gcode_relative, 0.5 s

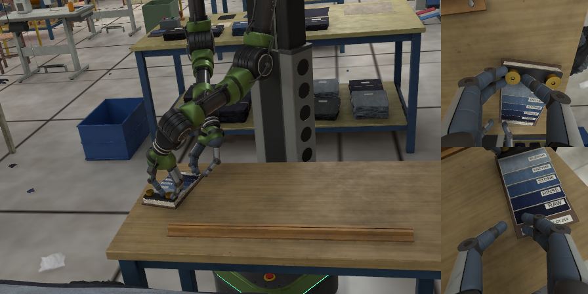R 418 150 889, 63 17 -76, 27 -96 0, 24, tips 0 -21 145, 12 20 147, -12 20 147. L 583 204 905, -1 3 -100, 49 -87 -3, 22, tips 0 20 145, 12 -20 147, -12 -20 147. Base. Camera 1219 1368 1670, -53 -73 -44, -77 63 -12

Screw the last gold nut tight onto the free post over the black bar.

T1 G91 G1 X0.0 Y0.0 Z0.0 A0.0 B0.0 C0.0 S28.6
T2 G91 G1 X0.0 Y0.0 Z0.0 A0.0 B0.0 C0.0 S2.9
T2 M100 (thumb) 0.0 -14.7 -4.8
T2 M100 (index) 0.0 12.4 -3.7
T2 M100 (middle) 0.0 12.2 -3.7
